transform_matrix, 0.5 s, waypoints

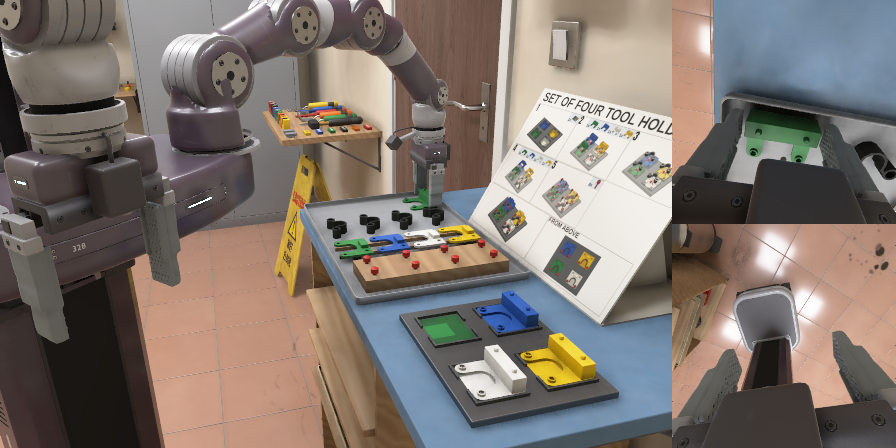R 311 -158 230, 0 0 -100, 0 -100 0, 94. L 140 722 26, 0 1 -100, 76 -65 0, 79. Base. Camera 706 -377 444, -56 74 -37, 81 59 -4
right matrix: 1.000 0.000 -0.001 0.311 0.000 -1.000 -0.001 -0.158 -0.001 0.001 -1.000 0.230; gripper: 0.094
left matrix: 0.647 0.762 -0.001 0.140 0.762 -0.647 0.007 0.722 0.005 -0.005 -1.000 0.026; gripper: 0.079
base: 0.000 0.000 0.000

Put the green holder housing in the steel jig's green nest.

left matrix: 0.647 0.762 -0.001 0.140 0.762 -0.647 0.005 0.721 0.003 -0.004 -1.000 0.047; gripper: 0.059
